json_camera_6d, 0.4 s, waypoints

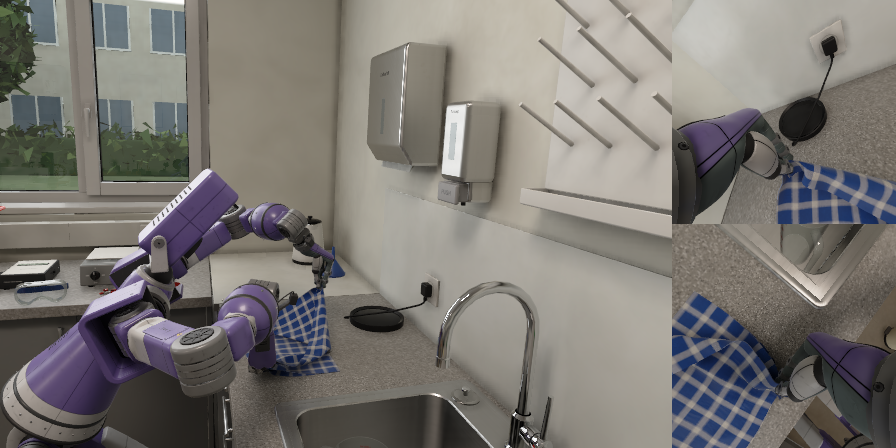R -189 348 1186, -27 48 83, 18 87 -45, 0, tips 15 42 124, 21 50 125, 3 48 125, -12 47 122. L -44 184 1437, -4 98 19, -76 10 -65, 0, tips 14 -38 125, 20 -51 126, 4 -51 125, -12 -47 122. Camera 1524, 4 -98 -19
{"right": {"position": [-0.189, 0.348, 1.186], "rotation": [0.948, -0.027, 0.317, 0.176, 0.874, -0.452], "gripper": 0.000, "thumb": [0.015, 0.042, 0.124], "index": [0.021, 0.050, 0.125], "middle": [0.003, 0.048, 0.125], "ring": [-0.012, 0.047, 0.122]}, "left": {"position": [-0.044, 0.184, 1.437], "rotation": [0.652, 0.167, -0.740, -0.758, 0.098, -0.645], "gripper": 0.000, "thumb": [0.014, -0.038, 0.125], "index": [0.020, -0.051, 0.126], "middle": [0.004, -0.051, 0.125], "ring": [-0.012, -0.047, 0.122]}}

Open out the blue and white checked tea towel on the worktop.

{"right": {"position": [-0.189, 0.328, 1.187], "rotation": [0.940, -0.035, 0.341, 0.210, 0.844, -0.493], "gripper": 0.000, "thumb": [0.019, 0.073, 0.108], "index": [0.019, 0.031, 0.116], "middle": [0.005, 0.040, 0.120], "ring": [-0.012, 0.047, 0.122]}, "left": {"position": [-0.044, 0.184, 1.437], "rotation": [0.652, 0.166, -0.740, -0.758, 0.098, -0.645], "gripper": 0.000, "thumb": [0.017, -0.063, 0.115], "index": [0.019, -0.036, 0.120], "middle": [0.005, -0.045, 0.122], "ring": [-0.012, -0.048, 0.122]}}
